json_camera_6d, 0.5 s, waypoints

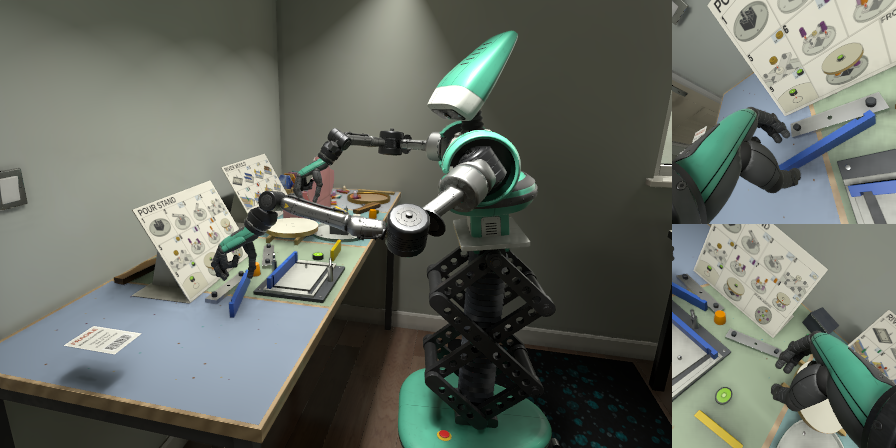R -90 -83 1519, 1 99 13, -100 1 3, 22, tips 15 28 124, 24 65 125, 6 66 125, -10 40 66, -21 39 60. L -254 128 1176, 1 96 28, 100 -1 -1, 48, tips 15 -15 124, 24 -78 126, 6 -78 125, -10 -40 66, -21 -39 60. Base. Camera 546, 0 -96 -29
{"right": {"position": [-0.090, -0.083, 1.519], "rotation": [-0.024, 0.131, -0.991, -1.000, 0.011, 0.026], "gripper": 0.022, "thumb": [0.015, 0.028, 0.124], "index": [0.024, 0.065, 0.125], "middle": [0.006, 0.066, 0.125], "ring": [-0.010, 0.040, 0.066], "little": [-0.021, 0.039, 0.060]}, "left": {"position": [-0.254, 0.128, 1.176], "rotation": [0.007, -0.281, 0.960, 1.000, -0.008, -0.010], "gripper": 0.048, "thumb": [0.015, -0.015, 0.124], "index": [0.024, -0.078, 0.126], "middle": [0.006, -0.078, 0.125], "ring": [-0.010, -0.040, 0.066], "little": [-0.021, -0.039, 0.060]}, "base": [0.000, 0.000, 0.000]}

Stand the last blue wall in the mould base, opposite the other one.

{"right": {"position": [-0.038, -0.194, 1.676], "rotation": [0.193, 0.192, -0.962, -0.981, 0.067, -0.184], "gripper": 0.023, "thumb": [0.015, 0.028, 0.124], "index": [0.023, 0.065, 0.125], "middle": [0.006, 0.066, 0.125], "ring": [-0.010, 0.040, 0.066], "little": [-0.022, 0.039, 0.059]}, "left": {"position": [-0.254, 0.133, 1.176], "rotation": [0.008, -0.277, 0.961, 1.000, -0.001, -0.009], "gripper": 0.048, "thumb": [0.015, -0.015, 0.124], "index": [0.024, -0.078, 0.126], "middle": [0.006, -0.079, 0.125], "ring": [-0.010, -0.040, 0.065], "little": [-0.021, -0.039, 0.059]}, "base": [0.000, 0.000, 0.000]}
